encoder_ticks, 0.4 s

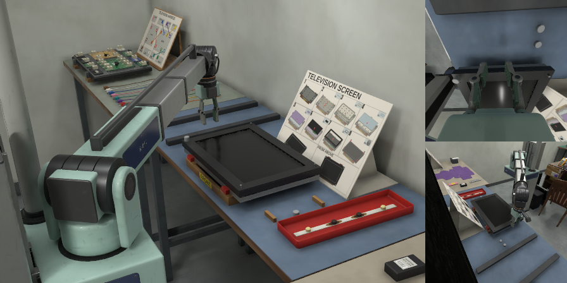R joints -50 91 211 211 0 -91 -40, 617 674 913, 0 0 -100, 100 -1 0, 36. Torso joints 631. Base. Camera -118 -1017 1632, 37 84 -40, 90 -43 -6
1480,3086,211,211,2047,1008,1597,36,631,0,0,2048

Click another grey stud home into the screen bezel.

1511,3082,261,261,2046,1015,1565,36,631,0,0,2048
